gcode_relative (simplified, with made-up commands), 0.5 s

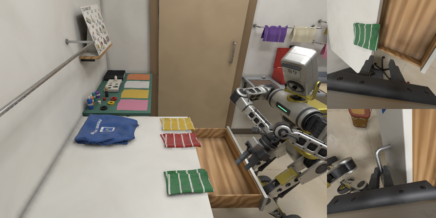R 321 133 703, 35 -4 -93, 93 -11 36, 12. L 510 325 903, 56 -7 -82, -81 11 -57, 43. Base. Camera 960 928 1526, -15 -87 -48, -99 16 2

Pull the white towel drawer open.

T1 G91 G1 X-11.6 Y1.2 Z1.0 A-0.1 B0.7 C-0.5 S0.5
